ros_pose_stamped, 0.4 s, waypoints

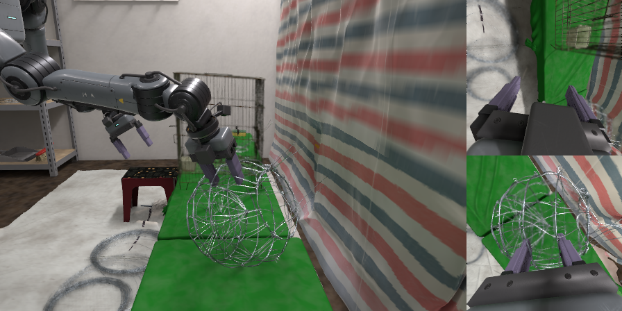R 697 -265 235, 35 24 -91, 88 -42 23, 54. L 385 169 193, 50 0 -87, 85 -19 49, 94. Base. Camera 686 -978 503, 3 96 -28, 100 -4 0
right_pose: {position: {x: 0.6968, y: -0.2647, z: 0.2355}, orientation: {x: -0.813, y: -0.540, z: -0.217, w: 0.005}}
right_gripper: {position: 0.0536}
left_pose: {position: {x: 0.3854, y: 0.1691, z: 0.1928}, orientation: {x: 0.747, y: 0.613, z: 0.198, w: 0.163}}
left_gripper: {position: 0.0940}
base: {forward: 0.0000, left: 0.0000, turn_left: 0.000}

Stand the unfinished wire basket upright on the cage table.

right_pose: {position: {x: 0.7102, y: -0.1141, z: 0.2690}, orientation: {x: -0.810, y: -0.559, z: -0.119, w: -0.129}}
right_gripper: {position: 0.0477}
left_pose: {position: {x: 0.3860, y: 0.1698, z: 0.1931}, orientation: {x: 0.747, y: 0.613, z: 0.198, w: 0.163}}
base: {forward: -0.0001, left: 0.0000, turn_left: 0.000}
